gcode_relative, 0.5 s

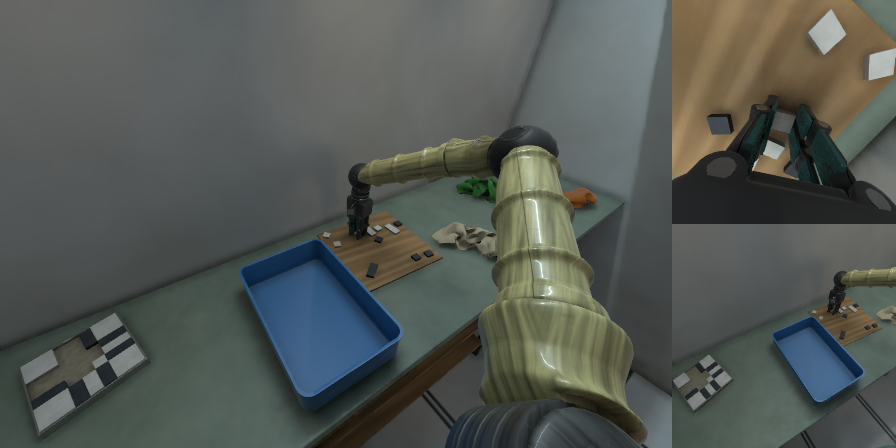R 784 -610 30, 0 0 -100, 98 18 0, 25. Base. Camera 122 -51 707, 66 -46 -60, -57 -82 0

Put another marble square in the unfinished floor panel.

G91 G1 X0.7 Y18.9 Z61.8 A0.2 B-0.1 C0.5 S19.7
